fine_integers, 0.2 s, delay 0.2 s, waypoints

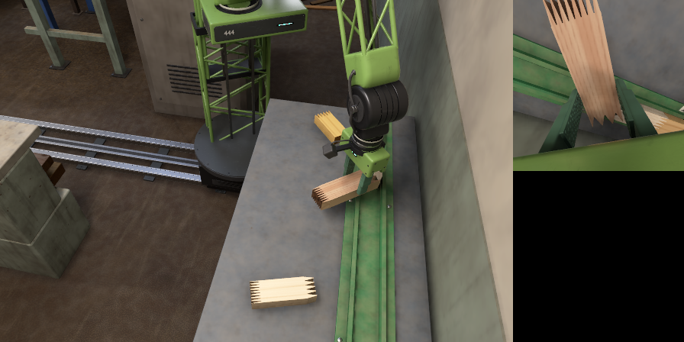R 904 72 76, 0 0 -100, -99 -16 0, 47. Base. Camera 1419 -310 793, -64 17 -74, 27 96 -1
90351,7245,7565,23970,-20293,-16,4698,0,0,0

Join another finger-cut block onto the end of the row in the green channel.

93534,9502,7367,29255,-11349,-36,3300,-5,-7,2
